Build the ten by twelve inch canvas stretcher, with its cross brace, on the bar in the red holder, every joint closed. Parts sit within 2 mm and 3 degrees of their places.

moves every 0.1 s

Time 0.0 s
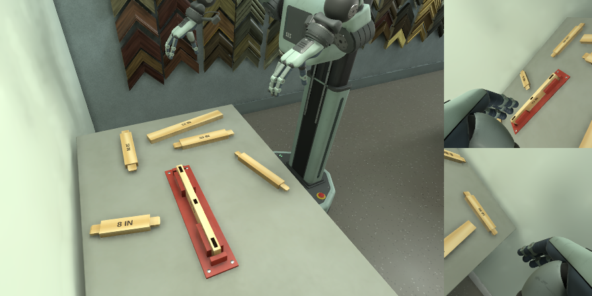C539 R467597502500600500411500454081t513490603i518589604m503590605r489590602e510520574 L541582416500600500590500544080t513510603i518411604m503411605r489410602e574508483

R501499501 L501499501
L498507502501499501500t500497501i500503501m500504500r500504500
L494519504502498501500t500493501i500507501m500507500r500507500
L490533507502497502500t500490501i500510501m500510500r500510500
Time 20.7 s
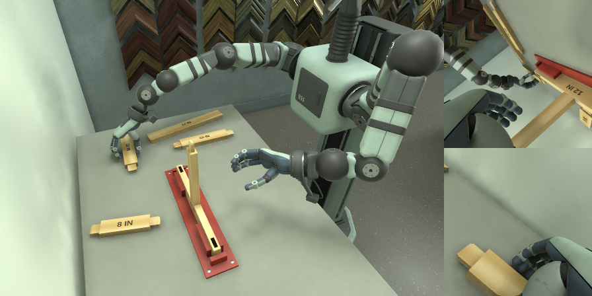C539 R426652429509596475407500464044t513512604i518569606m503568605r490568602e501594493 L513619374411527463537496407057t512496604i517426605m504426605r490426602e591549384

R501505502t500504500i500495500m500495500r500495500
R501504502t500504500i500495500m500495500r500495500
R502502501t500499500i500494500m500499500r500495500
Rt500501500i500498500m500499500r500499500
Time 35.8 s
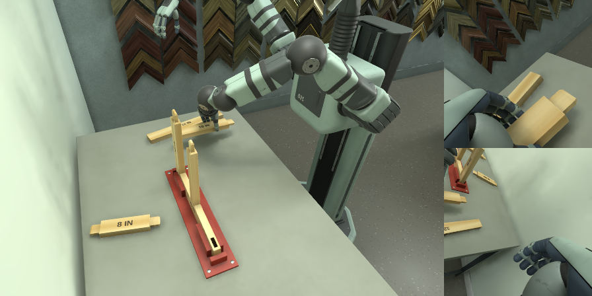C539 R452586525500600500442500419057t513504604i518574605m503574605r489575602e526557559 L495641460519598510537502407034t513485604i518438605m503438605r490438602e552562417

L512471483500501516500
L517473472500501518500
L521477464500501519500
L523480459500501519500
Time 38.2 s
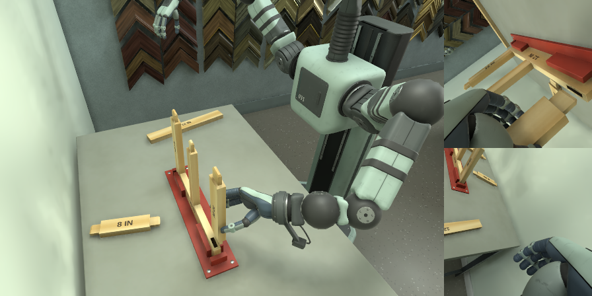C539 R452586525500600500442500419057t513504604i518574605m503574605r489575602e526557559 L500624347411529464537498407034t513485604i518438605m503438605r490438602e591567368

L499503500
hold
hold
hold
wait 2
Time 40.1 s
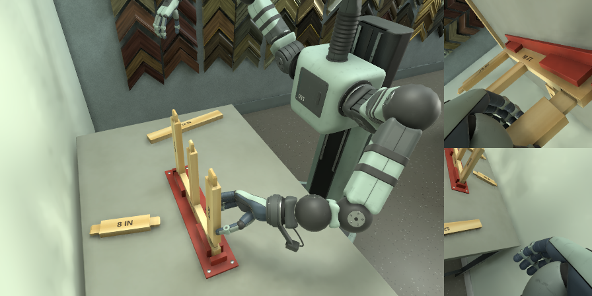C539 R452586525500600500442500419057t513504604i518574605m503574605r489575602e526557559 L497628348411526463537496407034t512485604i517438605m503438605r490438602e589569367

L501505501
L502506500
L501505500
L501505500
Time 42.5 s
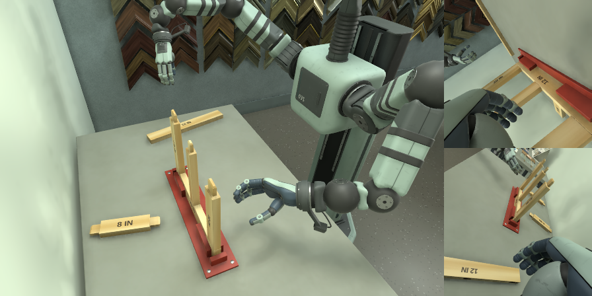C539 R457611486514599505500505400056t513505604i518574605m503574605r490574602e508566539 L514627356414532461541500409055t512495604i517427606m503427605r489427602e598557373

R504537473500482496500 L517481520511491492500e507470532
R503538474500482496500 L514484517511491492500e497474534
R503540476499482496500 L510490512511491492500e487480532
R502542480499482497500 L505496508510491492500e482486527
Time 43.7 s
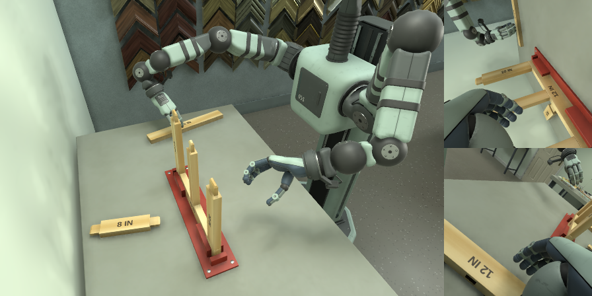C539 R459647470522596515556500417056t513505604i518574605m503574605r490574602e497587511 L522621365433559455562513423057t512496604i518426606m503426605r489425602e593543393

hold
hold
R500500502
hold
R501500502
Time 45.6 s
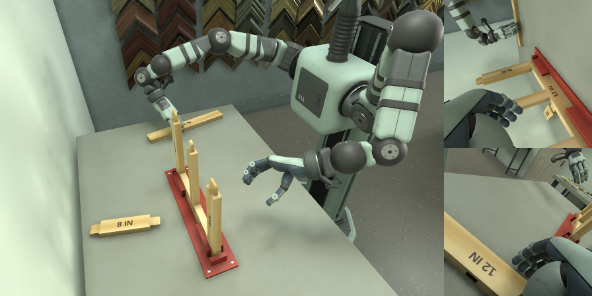C539 R460651469521597514557500418045t513511604i518568605m504568605r490569602e497588512 L522622365433559455562513423057t512496604i518426606m503426605r489425602e593543393

R501506501t500504500i500495500r500495500
R501506501t500504500i500495500m500496500r500495500
R501504501t500504500i500495500m500496500r500495500
R501502501t500499500i499500500m500496500r500495500
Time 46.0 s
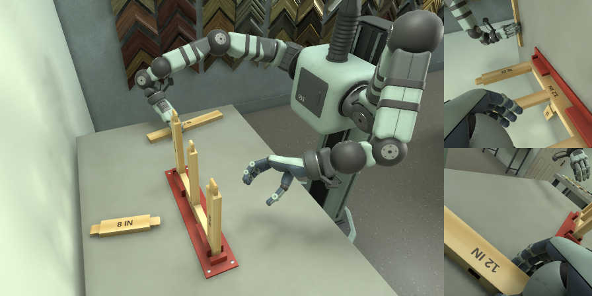C539 R460653469521597514557500418038t513514604i518563605m504564605r490563602e497589512 L522621365433559455562513423057t512496604i518426606m503426605r489425602e593543393

Ri500501500m500496500r499500500
Rt500509499i500496499m500499500r500499500
Rt501522496i500489498m500498499r500498500
Rt502531491i500484496m500495498r500496499
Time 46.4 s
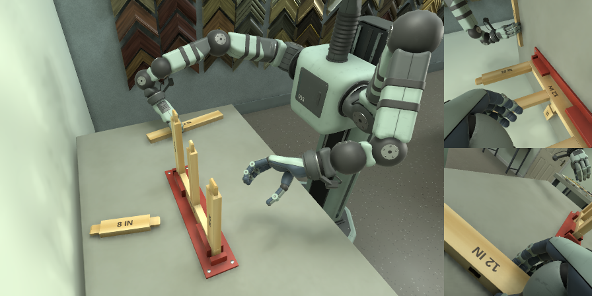C539 R460654469521597514557500418036t513515604i518563605m504563605r490563602e497590512 L522622365433559455562513423057t512496604i518426606m503426605r489425602e593543393

Rt502528492m500493498r500495499
Rt502528492i499483496m500491498
hold
R502496501m500492498
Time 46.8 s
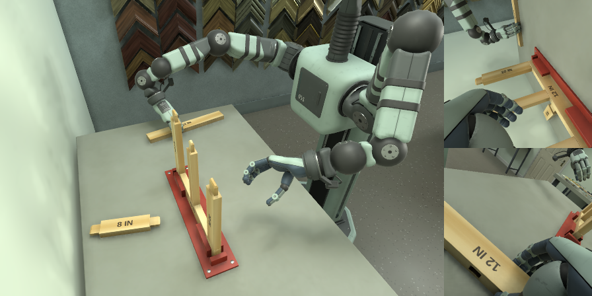C539 R460654469521597514557500418034t513516604i517562605m503562605r489562602e497590512 L522622365433559455562513423057t512496604i518426606m503426605r489425602e593543393

R502490501t502528491
R501479500
R501470500
R503462501497502501500
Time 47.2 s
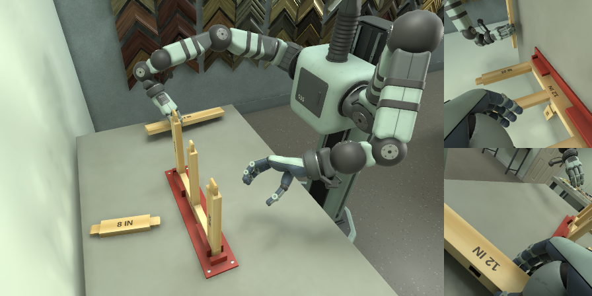C539 R460644469520597514557500418034t514516604i517563605m503562605r489562602e498585512 L522622365433559455562513423057t512496604i518426606m503426605r489425602e593543393

R505458502493505501500
R513455502489509502500 L501499501
R522452502487511503500
R529451501486511504500e512486560
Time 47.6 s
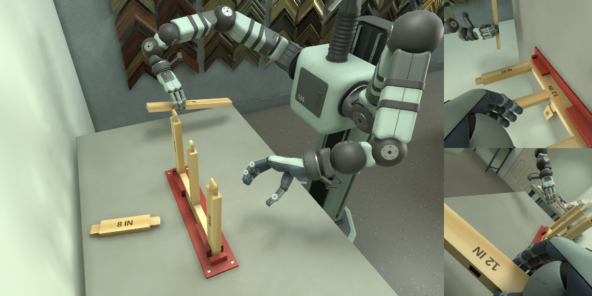C539 R466625468517598495546488412034t514516604i517563605m503562605r489562602e501574529 L522622365433559456562513423057t512496604i518426606m503426605r489425602e593543393

R531453501486510504500t500528491
R530456501486510503500
R528460500486511503500
R526464500486511504500
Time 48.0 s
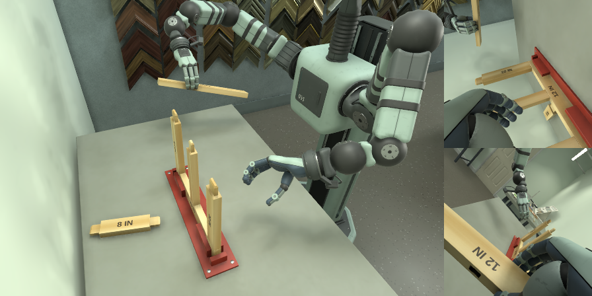C539 R478607468509596473533472410034t514516604i517563605m503563605r489562602e506576553 L522621365433559455562513423057t512496604i518426606m503426605r489425602e593543393

R525467501486511504500
R523469501486511503500
R522472500486511503500
R520476500486510504500
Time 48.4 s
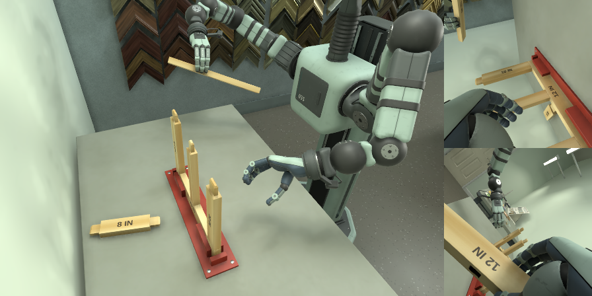C539 R487594468498588453520455413034t513516604i517563605m503563605r489562602e513583569 L522621365433559455562513423057t512496604i518426606m503426605r489425602e593543393

R518478500486510504500t499528491
R515481501486511504500
R513485501487511504500
R509490501489509503500
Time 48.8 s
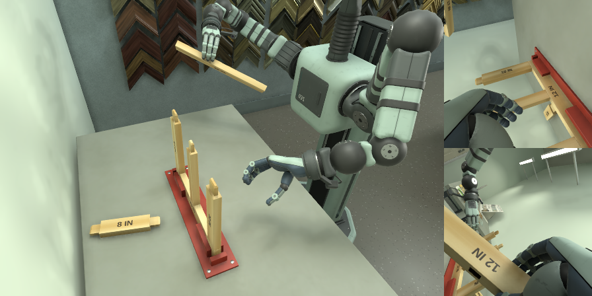C539 R493587468485577438510439421034t512516604i517562605m503563605r489562602e519589578 L522621365433559455562512423057t512496604i518426606m503426605r489425602e593543393

R506494500492506502500
R503497500495503501500
hold
hold
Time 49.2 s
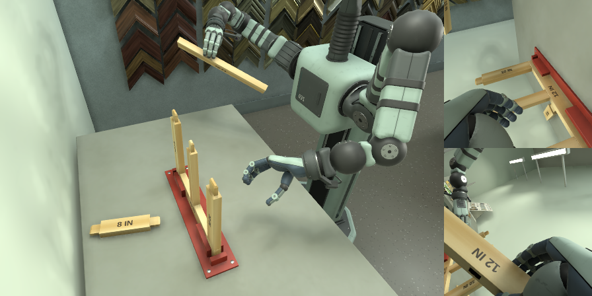C539 R493586468481573434508434425034t512516604i517562605m503563605r489562602e521592580 L522622365433559455562512423057t512496604i518426606m503426605r489425602e593543393

hold
R502499500
B500502500
B499510500
B497522500
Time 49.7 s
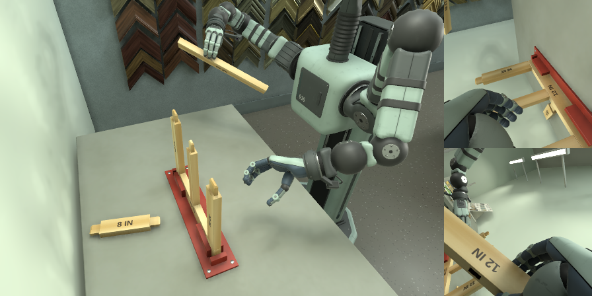C539 R494586467482573434508434425034t512516604i517562605m503563605r489562602e521592579 L522621365433559455562512423057t512496604i518426606m503426605r489425602e593543392

B494535500
B493546500
B492555500
B491561500
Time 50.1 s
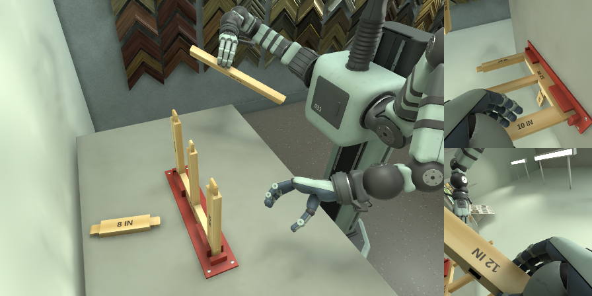C539 R506586448481573434508434425034t512516604i517562605m503563605r489562602e531591563 L534621345433559455562513423057t512496604i518426606m503426605r489425602e603544376

B490564500
Rt502528491 B490563499
B491560499
B492554500
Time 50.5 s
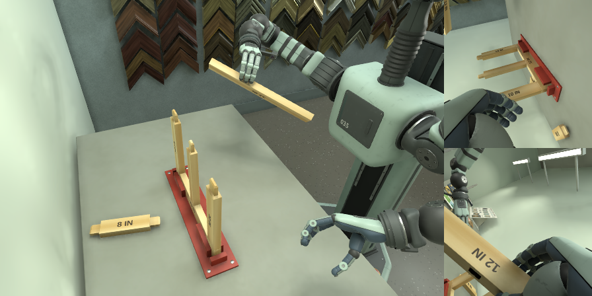C539 R519586428481573434508435425034t512516604i517562605m503563605r489562602e546592540 L547622325433559456562513423057t512496604i518426606m503426605r489425602e617543353

B493546500
B495535500
B497523500
B499510500
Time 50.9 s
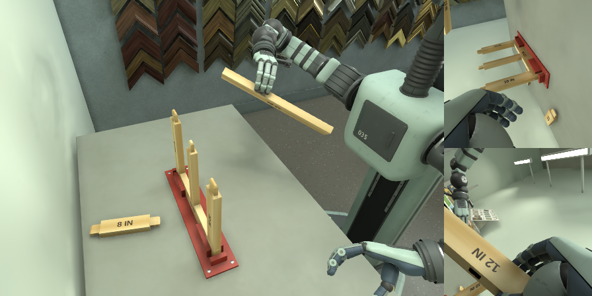C539 R528586413481573435508435425034t512516604i517562605m503563605r489562602e554592527 L556622310433559456562513423057t512496604i518426606m503426605r489425602e626543339

hold
hold
hold
hold
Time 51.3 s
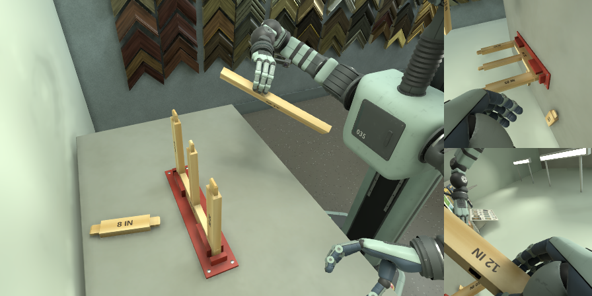C539 R527586414481573434508434425034t512516604i517562605m503563605r489562602e554592526 L555621312433559455562512423057t512496604i518426606m503426605r489425602e626543339

hold
hold
hold
hold
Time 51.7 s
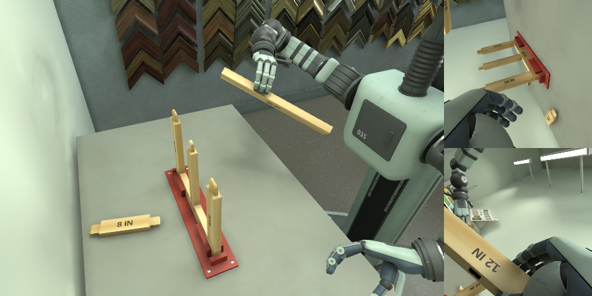C539 R527586414481573434508434425034t512516604i517562605m503563605r489562602e554592526 L555621311433559456562512423057t512496604i518426606m503426605r489425602e626543339

R495499497496503501500
R488498492492506502500
R481498488489509503500
R476498485488511504500
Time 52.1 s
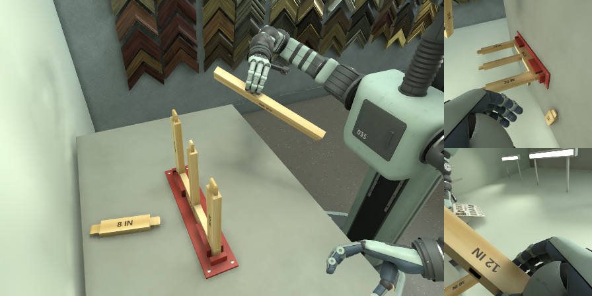C539 R521585409473564428503426433035t512516604i517562605m503563605r489562602e553593525 L555621311433559456562512423057t512496604i518426606m503426605r489425602e626543339

R474497484487511504500
R474497483486511504500
R474497483486511504500
R474497483486511505500
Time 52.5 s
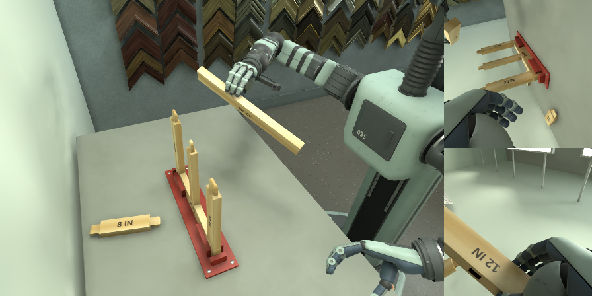C539 R509583402458547422498414449035t512516604i517562605m503563605r489562602e548594521 L555621311433559456562512423057t512496604i518426606m503426605r489425602e626543339

R474498483486511505500
R474499483486512504500
R473499483486512504500t503528491
R474500483486511504500e476518468
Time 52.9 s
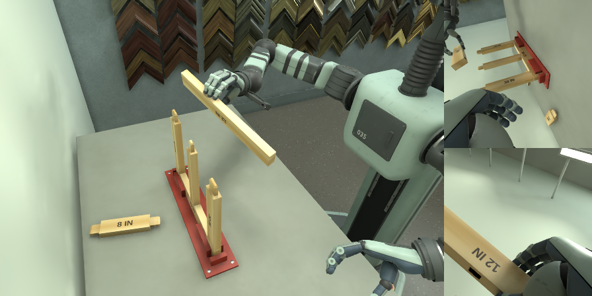C539 R496582394442528423496405468034t512516604i517562605m503563605r489562602e539597510 L555621311433559456562512423057t512496604i518426606m503426605r489425602e626543339

R474504483486511505500e476521464
R474507484486511505500e478522460
R477508487486511505500
R482509491486511504500
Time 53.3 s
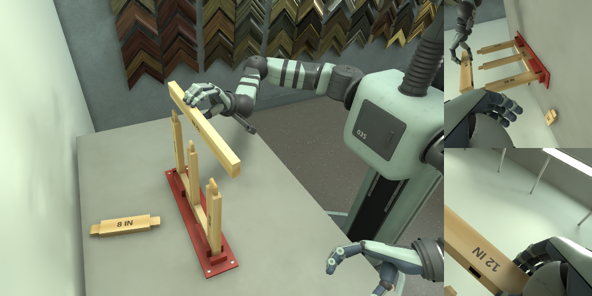C539 R485585388429510430498401489034t513516604i517562605m503563605r489562602e531606494 L555622311433559456562513423057t512496604i518426606m503426605r489425602e626543339

R488508494489509503500
R493505496492506503500
R497501499495503502500
hold
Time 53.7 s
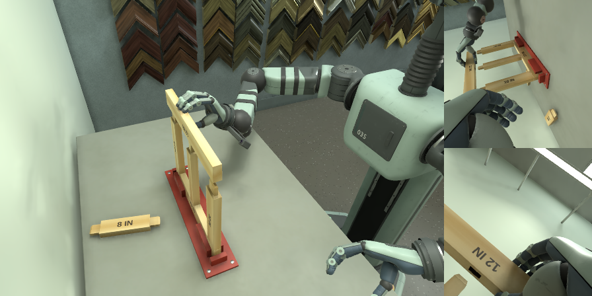C539 R481588386424501435500400499034t513516604i517562605m503563605r489562602e528612484 L555622311433559456562513423057t512496604i518426606m503426605r489425602e626543339

hold
hold
hold
R502500499501501501500
R503501497502502502500
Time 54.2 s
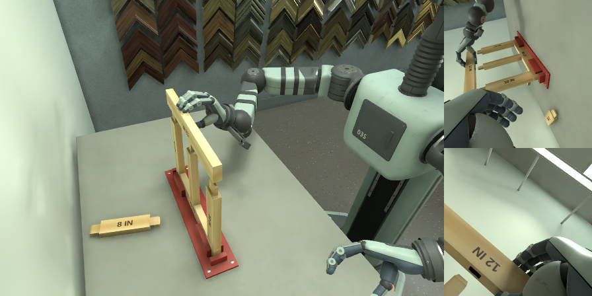C539 R482588386423501436501400498034t513516604i517562605m503563605r489562602e528613483 L555621311433559456562513423057t512496604i518426606m503426605r489425602e626543339

R504502496502502503500
R503503498
R502504500
R501504501
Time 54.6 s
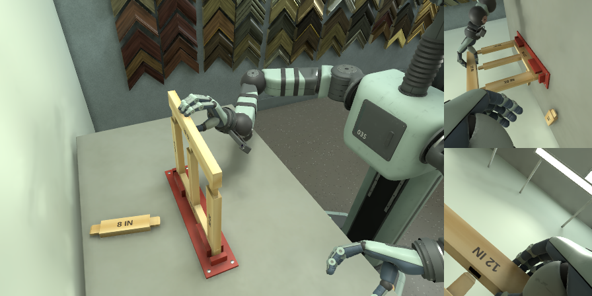C539 R482589385423500437503400497034t513516604i517562605m503563605r489562602e528613482 L555622311433559456562513423057t512496604i518426606m503426605r489425602e626543339

R501505501
R501506500
R501506500
R501505501499500500500
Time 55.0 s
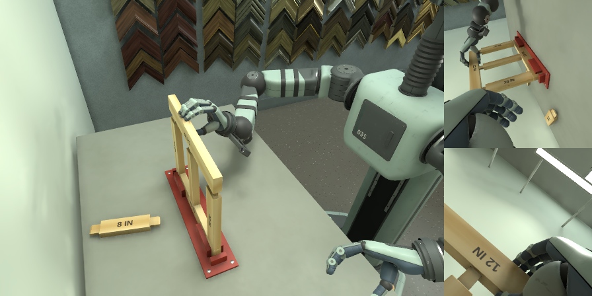C539 R482592385423500437503400497034t513516604i517562605m503563605r489562602e528615481 L555622311433559456562513423057t512496604i518426606m503426605r489425602e626543339

R501504502
R501504501499500499500
R501505501
R501505501499500500500
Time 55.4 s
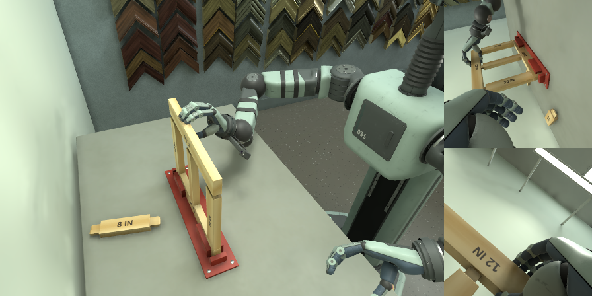C539 R482594385422500437502400498034t513516604i517562605m503563605r489562602e528616481 L555622311433559456562513423057t512496604i518426606m503426605r489425602e626543339

R501505501
R501505500499500500500
R501505500
R501505501
